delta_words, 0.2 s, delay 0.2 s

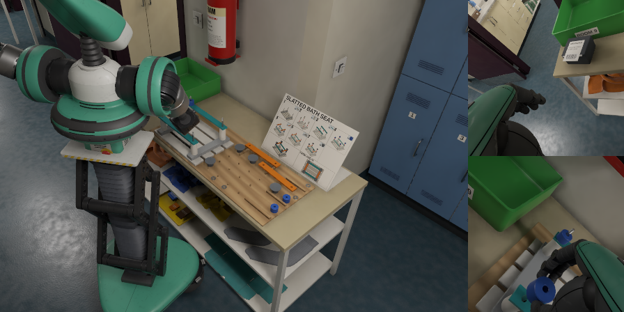R -347 1036 1599, -3 100 2, 62 0 79, 26, tips 15 27 124, 24 68 126, 6 68 125, -10 43 56, -22 42 51. L -754 889 1510, 0 100 -1, -17 0 -99, 96, tips 15 12 123, 21 -106 124, 4 -106 125, -13 -107 122, -28 -104 102. Base. Camera 1220, 1 65 76, 100 -2 0

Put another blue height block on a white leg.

R down 36 close 15t501508498i499494498m500495499r500500501l500500500 L right 0 B500500500
